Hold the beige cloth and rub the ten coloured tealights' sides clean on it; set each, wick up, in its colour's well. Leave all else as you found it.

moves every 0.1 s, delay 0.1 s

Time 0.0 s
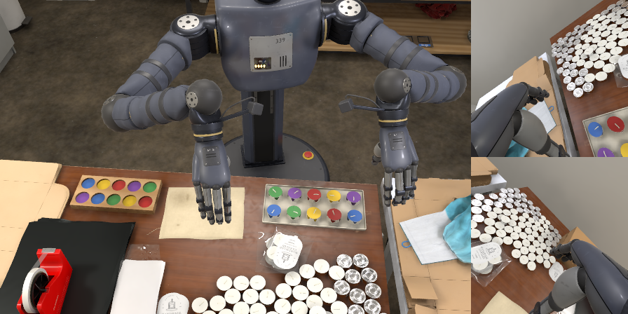C549 R478704398500600500509500400096t515488623i521606624m504606625r487607622l472604602e415696458 L569715413500600500491500600096t515512623i521394624m504394625r487393622l472396602e623705482

hold
B495500500
B482500500
B468500500
B463500500
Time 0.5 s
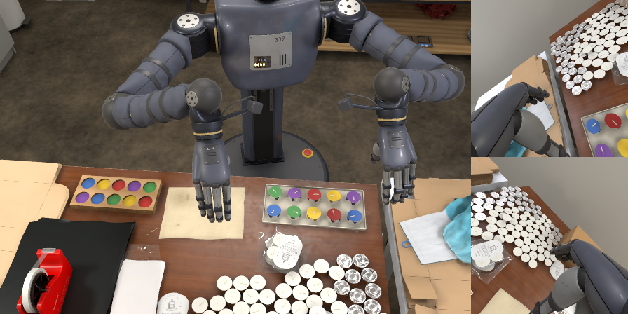C549 R477705402500600501509501400096t515488623i521606624m504606625r487607622l472604602e414696461 L569716417500600501491499600096t515512623i521394624m504394625r487393622l472396602e623705485

B469500501
B484500501
hold
hold
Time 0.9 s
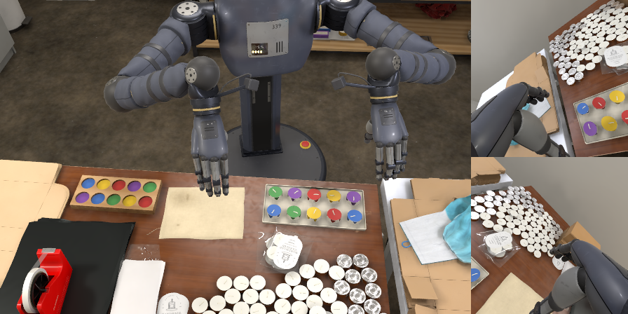C549 R477703415500600499509499400096t515488623i521606624m504606625r487607622l472604602e413696474 L568715430500600500491500600096t515512623i521394624m504394625r487393622l472396602e622705498

hold
hold
hold
hold
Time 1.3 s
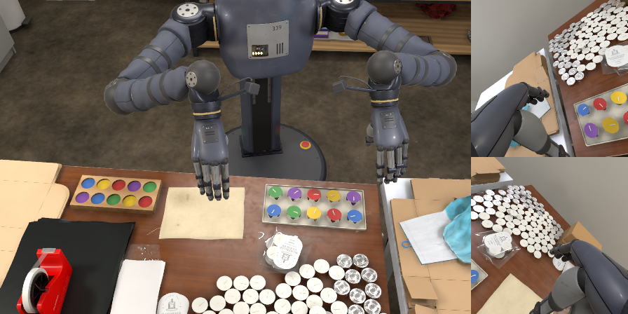C549 R477704414500600500509500400096t515488623i521606624m504606625r487607622l472604602e413696473 L568715429500600500491500600096t515512623i521394624m504394625r487393622l472396602e622705497

hold
hold
hold
hold
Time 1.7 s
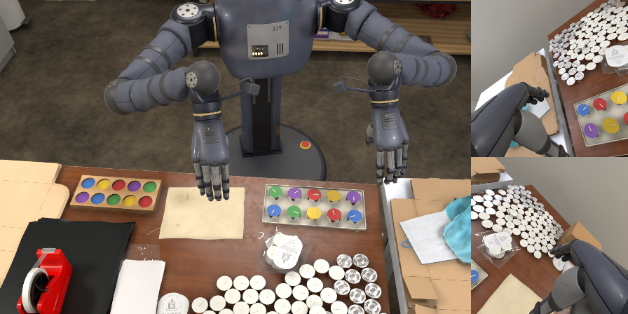C549 R477704413500600500509500400096t515488623i521606624m504606625r487607622l472604602e413696473 L568715428500600500491500600096t515512623i521394624m504394625r487393622l472396602e622705498

Ri501500500r500494501l500499500
R500500500i502500500m501500500r500467498l502482507
Rm502500500r502438474l505451500
Ri502500500m502500500r502445453l507438474
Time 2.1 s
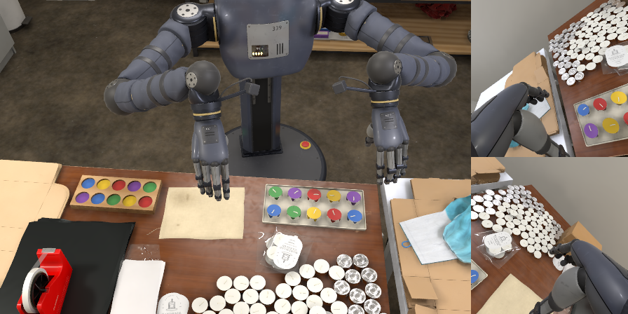C549 R477704413500600500509500400096t515488623i522605624m504606625r487584622l473593607e413696473 L568715428500600500491500600096t515512623i521394624m504394625r487393622l472396602e622705498

Rr503470452l505457455
Rl503484459
Rl500499479
Rl501500494
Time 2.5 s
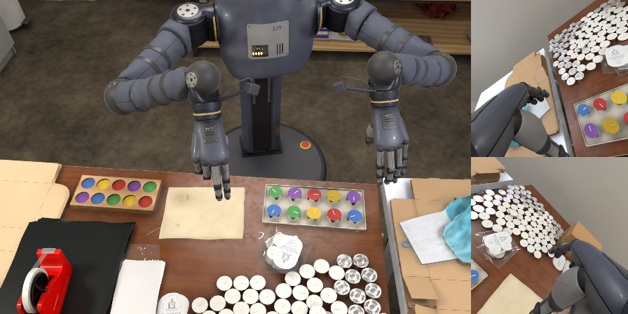C549 R477704413500600500509500400096t515488623i524605624m506606625r490540571l478539564e413696473 L568715428500600500491500600096t515512623i521394624m504394625r487393622l472396602e622705498

R502501500500499500500r500500498l501500498
R510508500500495501500e502502499
R526521501500487501500r500500498e504503498
R542535503499479501500r500500498e506504497
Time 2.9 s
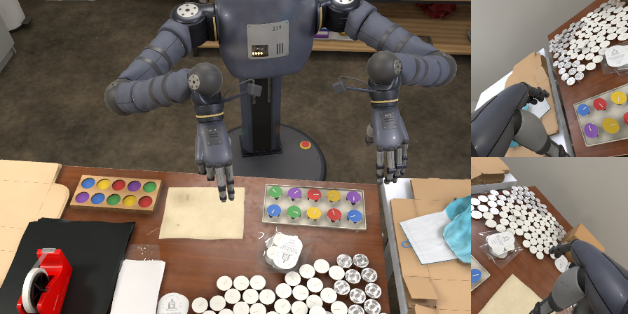C549 R480707414499600500515500401096t515488623i524605624m506606625r490540569l479539560e414696473 L568715428500600500491500600096t515512623i521394624m504394625r487393622l472396602e622705498

R551546508499474501500e508505496
R552549514500473500500r500500498e508505496
R546545518501476499500e507506497
R534535517501482498500e505505498
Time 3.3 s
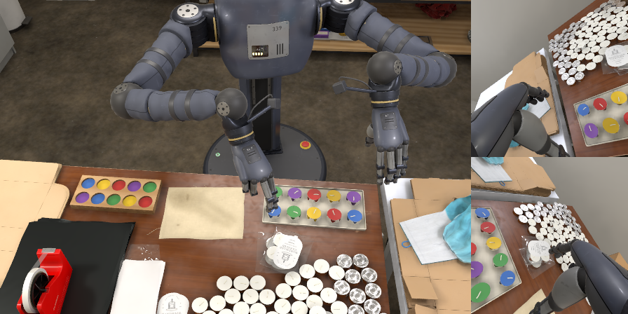C549 R501726418498600499550501413096t515488623i524605624m506606625r490540567l479539560e417698471 L568715428500600500491500600096t515512623i521394624m504394625r487393622l472396602e622705497

R518520511500489498500e503504499
R506507504e500501500
R501501501
hold
